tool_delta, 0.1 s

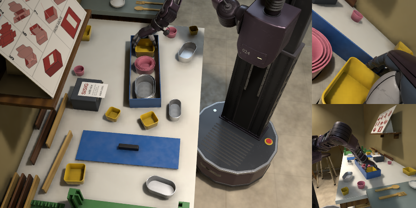R -55 1148 1227, -8 99 -10, -100 -8 -4, 81, tips 14 -14 102, 18 89 104, 4 86 106, -11 87 102, -23 81 89. Base. Camera 1196, 0 79 61, 100 0 0

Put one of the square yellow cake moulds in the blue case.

R500500503500500500493t497514502i499477504m500487499r500493501l500500501 B500500500
